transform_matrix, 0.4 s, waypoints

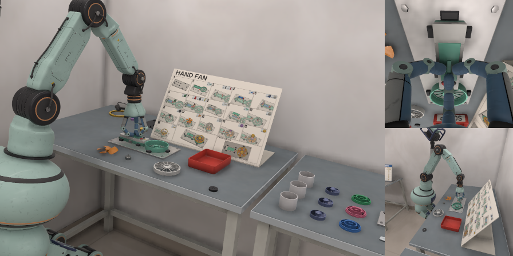R 402 -96 36, -1 -9 -100, 87 -49 4, 11, tips 0 -14 132, 12 8 132, -11 6 132. Base. Camera -1003 -1111 646, 84 44 -30, 49 -87 9
matrix: 0.492 0.871 -0.005 0.402 0.867 -0.490 -0.094 -0.096 -0.084 0.042 -0.996 0.036; gripper: 0.011; thumb: 0.000 -0.014 0.132; index: 0.012 0.008 0.132; middle: -0.011 0.006 0.132
base: 0.000 0.000 0.000

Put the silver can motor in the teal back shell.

matrix: 0.492 0.871 -0.005 0.401 0.867 -0.490 -0.094 -0.096 -0.084 0.042 -0.996 0.062; gripper: 0.013; thumb: 0.000 -0.014 0.133; index: 0.013 0.008 0.132; middle: -0.012 0.007 0.132
